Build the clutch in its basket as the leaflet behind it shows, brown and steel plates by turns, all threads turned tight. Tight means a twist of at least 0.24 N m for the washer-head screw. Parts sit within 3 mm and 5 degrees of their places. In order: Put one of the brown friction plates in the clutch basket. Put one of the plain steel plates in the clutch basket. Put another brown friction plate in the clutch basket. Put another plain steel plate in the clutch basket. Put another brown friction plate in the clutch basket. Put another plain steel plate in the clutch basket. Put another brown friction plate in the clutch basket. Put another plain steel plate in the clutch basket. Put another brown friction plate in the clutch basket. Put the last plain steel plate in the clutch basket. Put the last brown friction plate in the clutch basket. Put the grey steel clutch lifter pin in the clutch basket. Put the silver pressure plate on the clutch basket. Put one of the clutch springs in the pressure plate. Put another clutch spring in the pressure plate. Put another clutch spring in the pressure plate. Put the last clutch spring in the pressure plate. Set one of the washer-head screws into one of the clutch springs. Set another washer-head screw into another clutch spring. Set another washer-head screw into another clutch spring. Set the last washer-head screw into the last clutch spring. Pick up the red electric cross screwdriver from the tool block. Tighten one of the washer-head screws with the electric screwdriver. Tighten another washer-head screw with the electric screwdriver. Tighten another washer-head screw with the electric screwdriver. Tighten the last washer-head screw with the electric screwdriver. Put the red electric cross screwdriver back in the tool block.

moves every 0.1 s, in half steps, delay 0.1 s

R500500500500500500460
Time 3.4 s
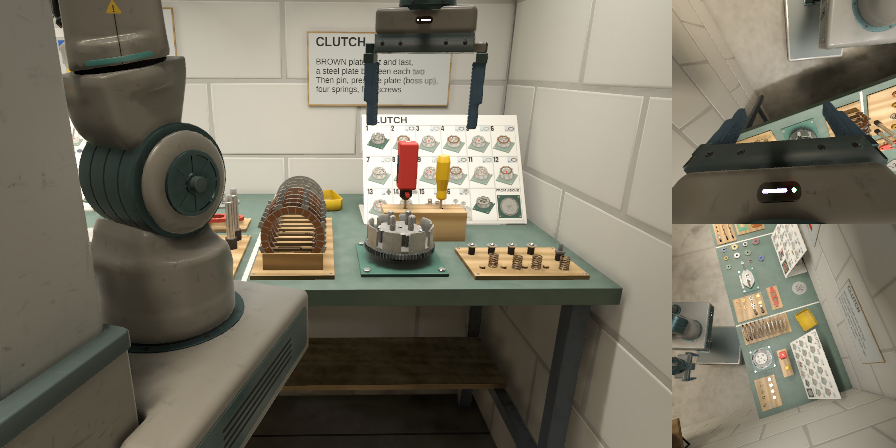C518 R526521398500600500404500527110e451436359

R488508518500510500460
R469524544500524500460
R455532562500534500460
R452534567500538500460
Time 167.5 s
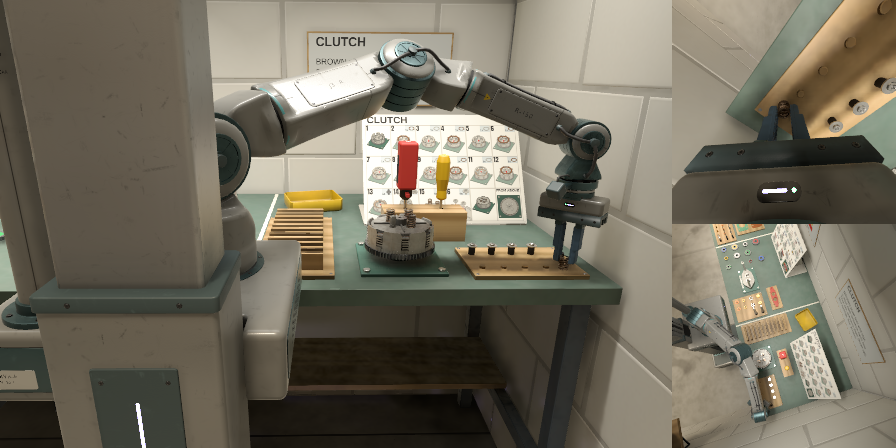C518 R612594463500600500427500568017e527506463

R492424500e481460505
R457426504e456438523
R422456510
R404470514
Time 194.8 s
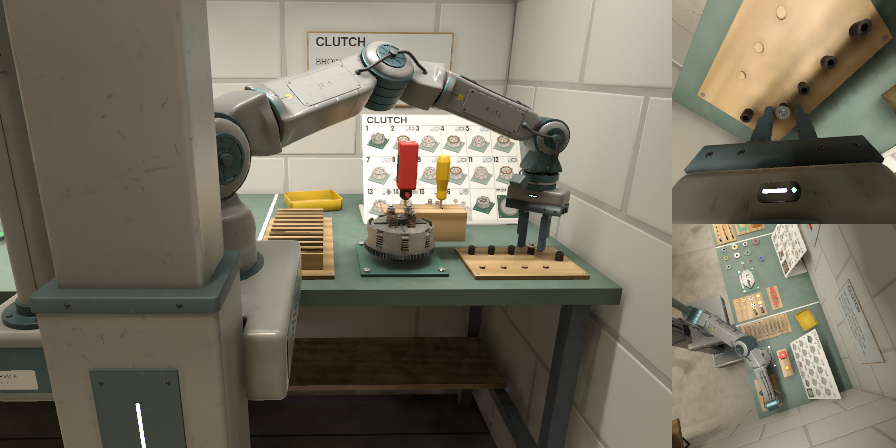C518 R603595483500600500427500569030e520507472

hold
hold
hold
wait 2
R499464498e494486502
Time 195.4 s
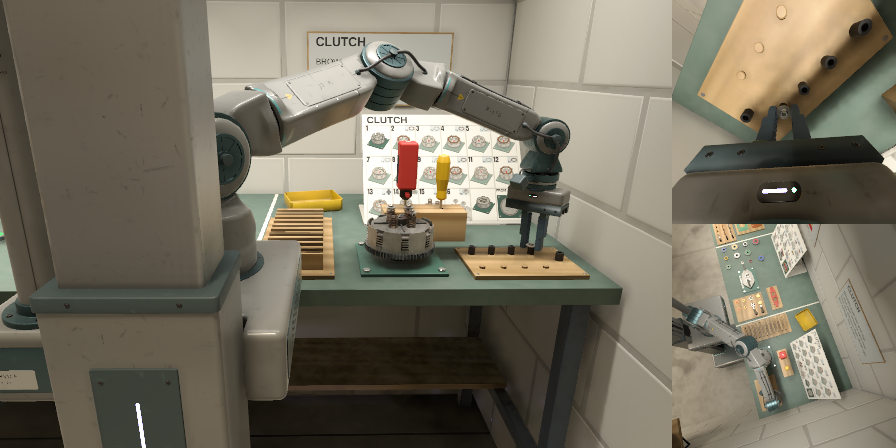C518 R603595482500600500427500569019e520507472

R493432498
R457432495
R419454492
R399464489e414418528
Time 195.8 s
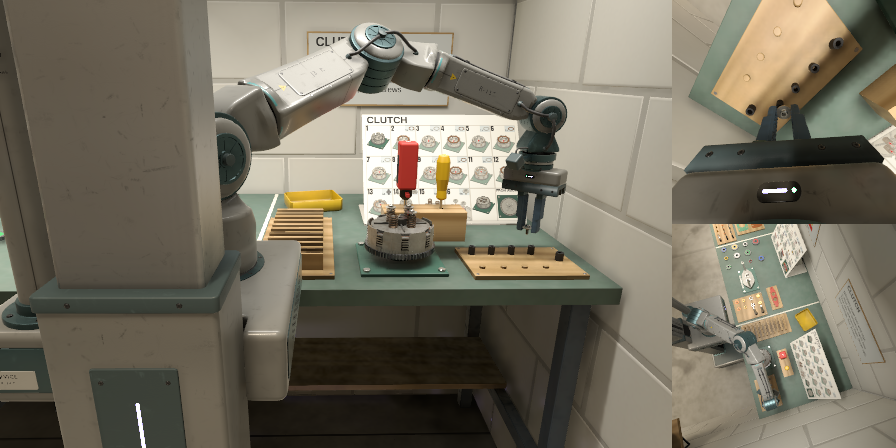C518 R595582482501600500427500569019e511494475

R396464486501500502500e415426522
R399466487
R399466487
R399466487
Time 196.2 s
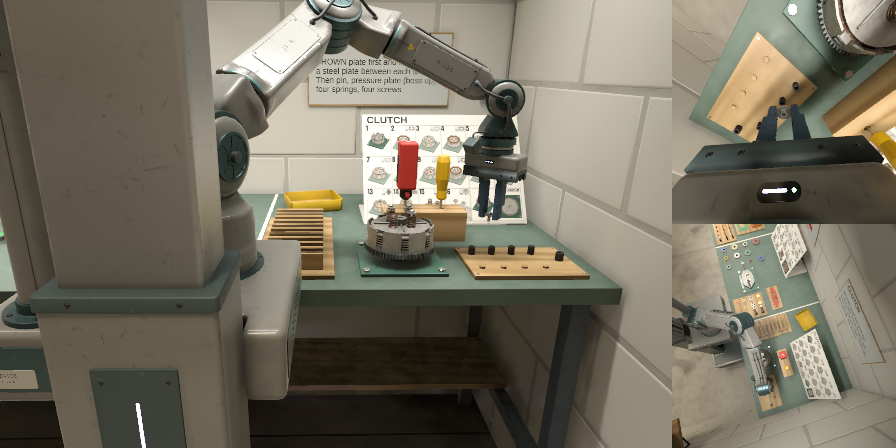C518 R573575479500600501427500568019e492478478

R399464487e414438491
R399466487e413442487
R399468487e415444478
R397474487e417446471
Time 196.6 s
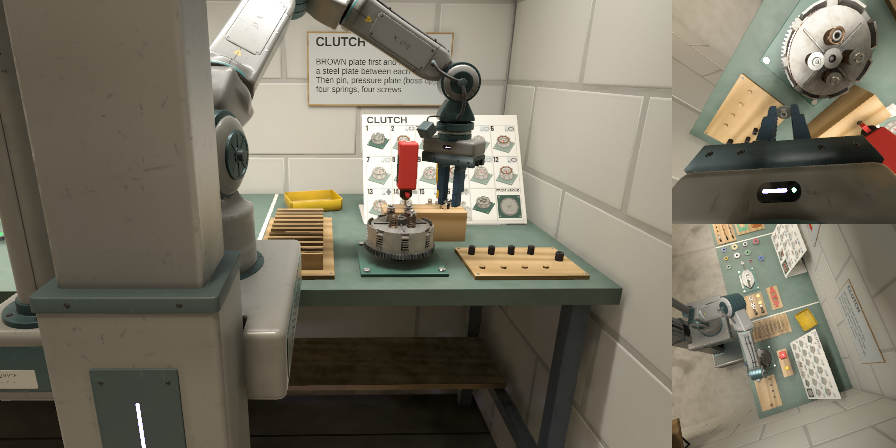C518 R551567476501600500427500568019e474465474

R397484487e419454469
R403502488e430464472
R416516490501500502500e446476478
R451514495e471488487
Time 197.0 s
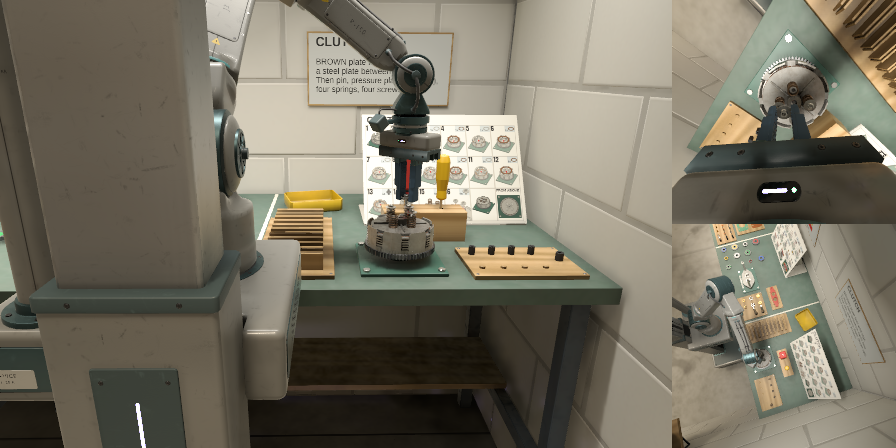C518 R531567473500600500427500568019e459457468

R483504499
hold
hold
hold
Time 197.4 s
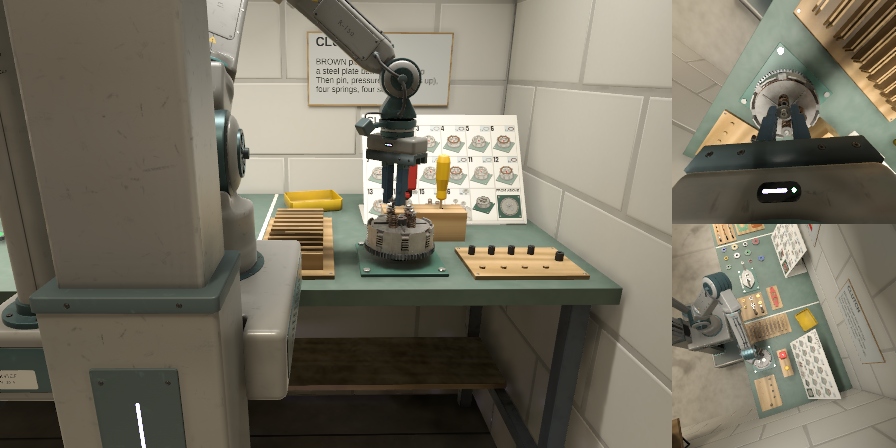C518 R529567473500600500427500568019e457456467

hold
R500514500
R501526502
R501524502
R500518500
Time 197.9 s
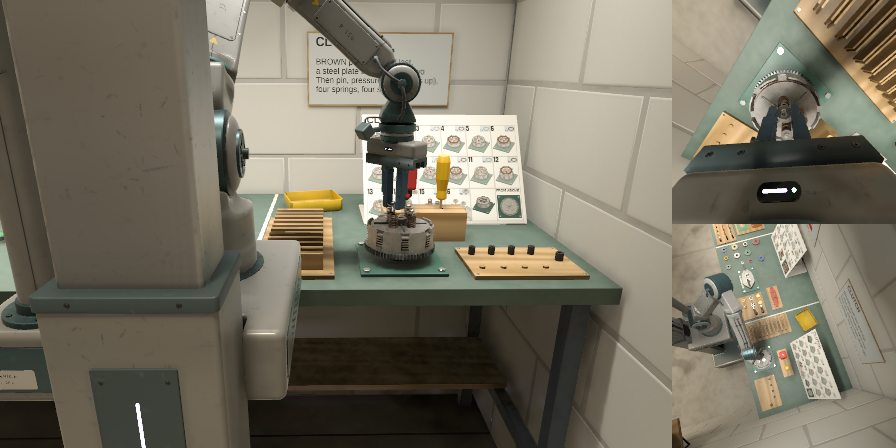C518 R529571474500600500427500568019e459458469

R499516498
R500514500
R500508500
hold
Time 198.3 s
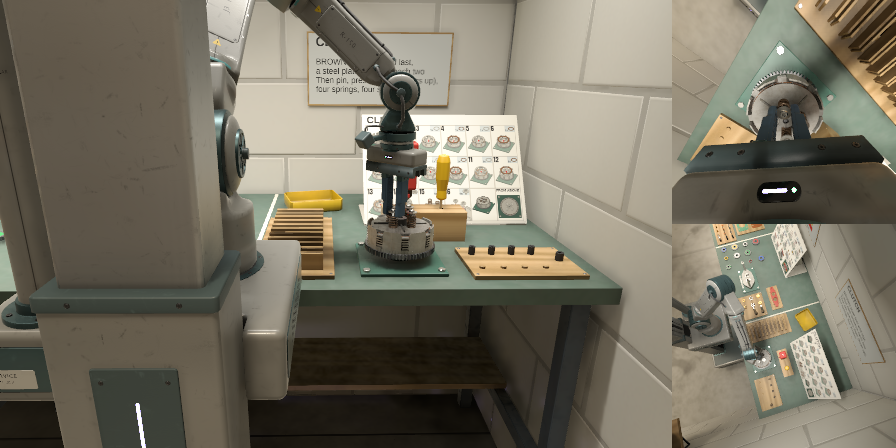C518 R529573473500600500427500568019e460458470

hold
hold
R500504500500500500510
R500504500500500500508
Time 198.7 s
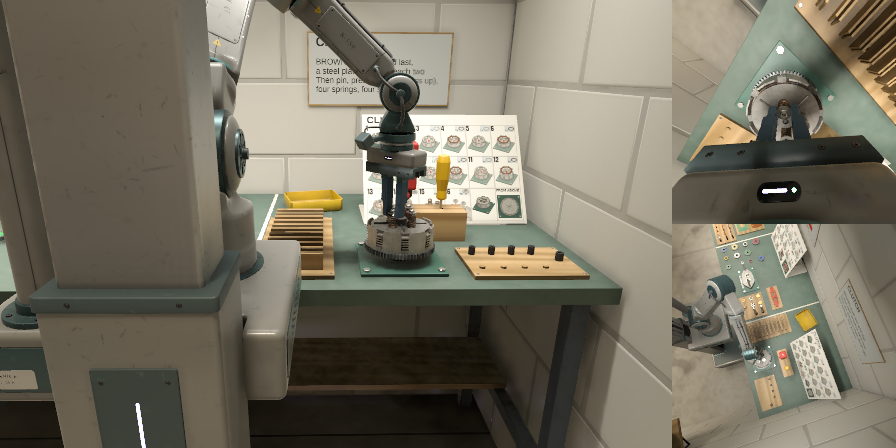C518 R529573473500600500427500568020e460458470

hold
hold
hold
hold
hold
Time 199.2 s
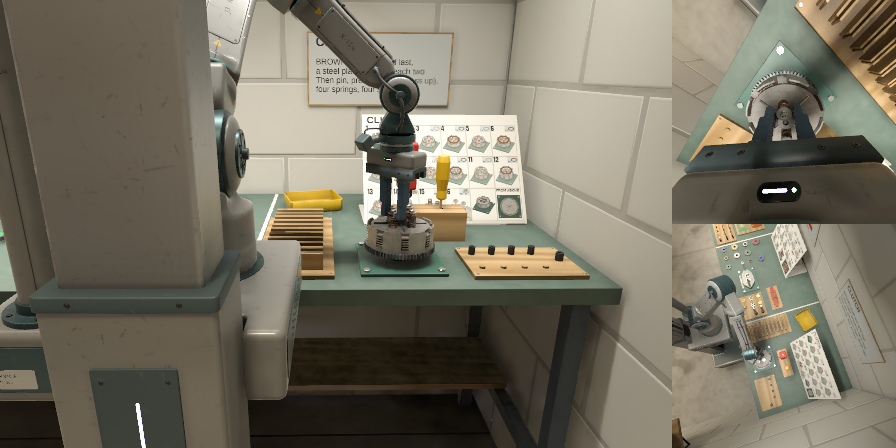C518 R529574473500600500427500568027e460459470

R500476500
R501454504500498500537
R508444521505486496500
R514448544511474495500e492478473
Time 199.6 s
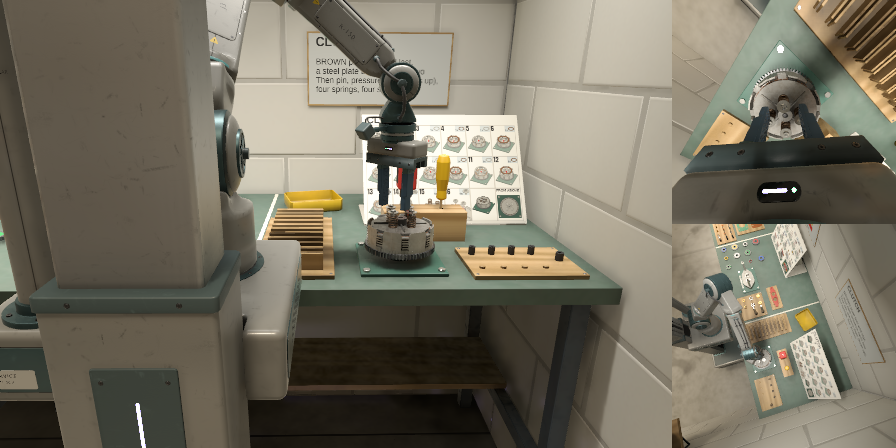C518 R529566475501600502424500565064e458455465

R520448557513466494500
R520448557515466494500
R520448555515466496500
R520448555515466496500
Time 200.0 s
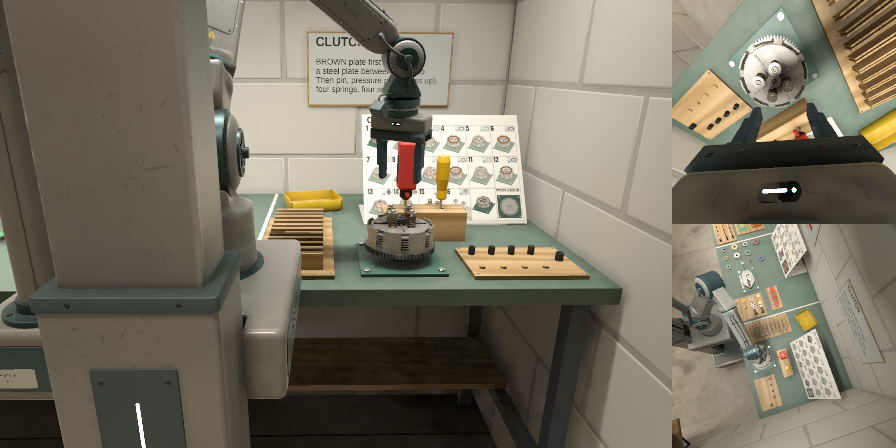C518 R534554489503599515409497541064e459451459

R518448557515466494500
R518450557515466494500
R518456555515466494500e516498491
R518464557515466494500e518502499
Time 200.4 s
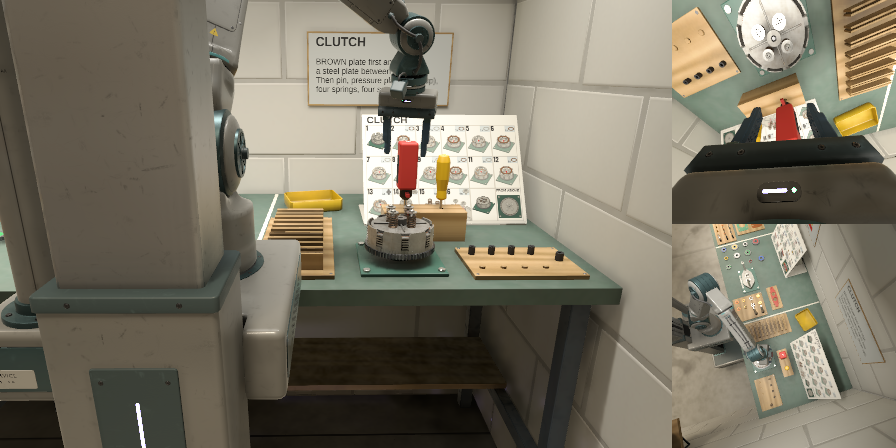C518 R538544500502597524402498519064e462449456

R516474558515466496500e524506504
R517482553515468496500e527508507
R511492532510480497500
R503496512504492499500
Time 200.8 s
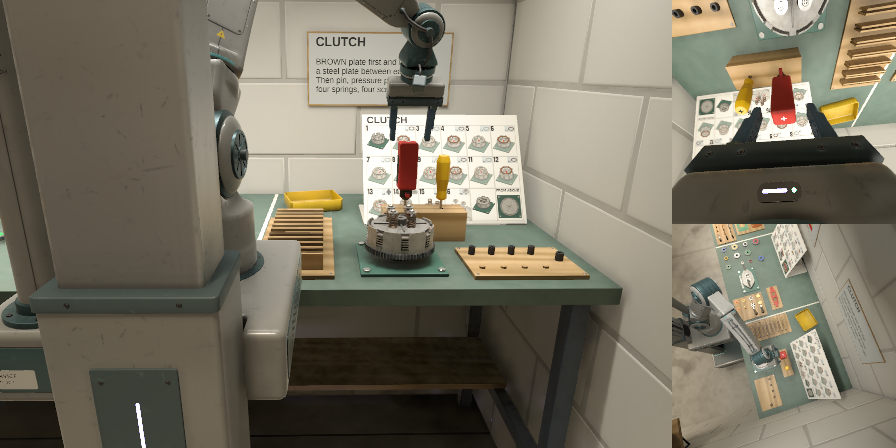C518 R541540510499594534400500498064e467450457

hold
hold
R501528510
R500552523
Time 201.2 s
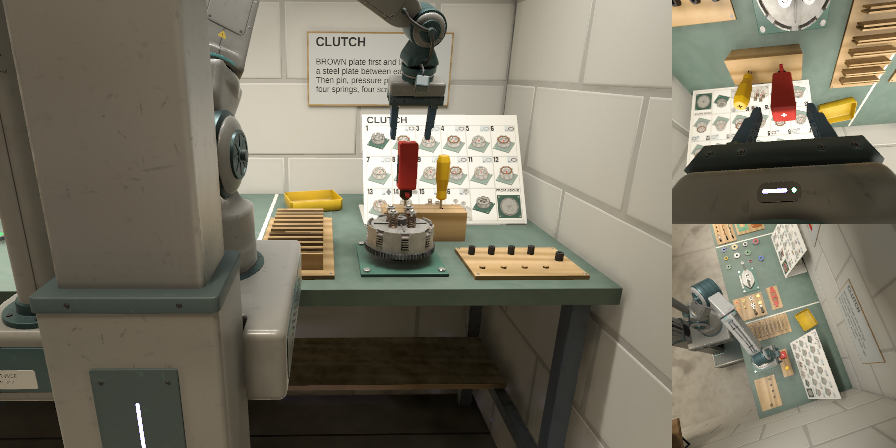C518 R541542511499594534400500497064e467451458

R502564529
R501562527
R499562525
R500558523
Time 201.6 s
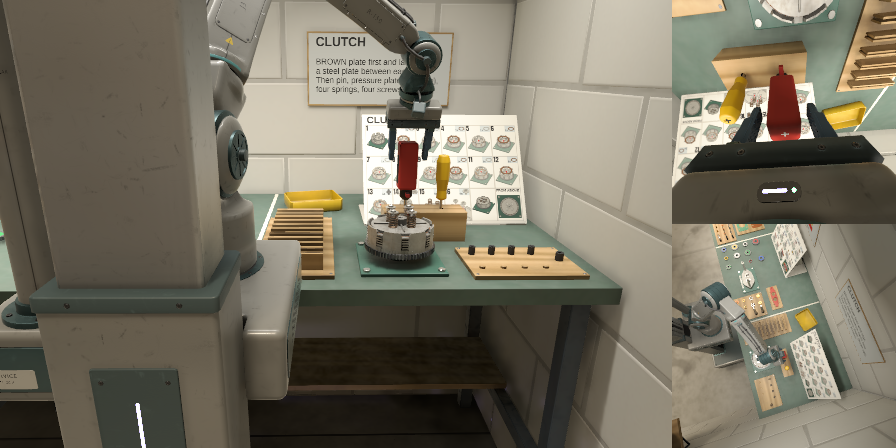C518 R541558518498594534400499497064e471457465

R500534515e504518522
R499510504
hold
R500500500
